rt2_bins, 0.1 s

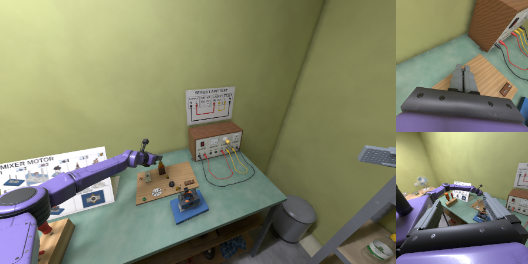R 322 -211 1365, 20 98 -7, 98 -20 1, 94. L 719 389 961, 79 -21 -57, -26 -97 0, 7. Base. Camera 138 20 1510, 85 19 -50, 22 -98 0

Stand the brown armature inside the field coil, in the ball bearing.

0 128 128 128 128 128 128 0 128 128 128 128 128 128 255 128 128 128
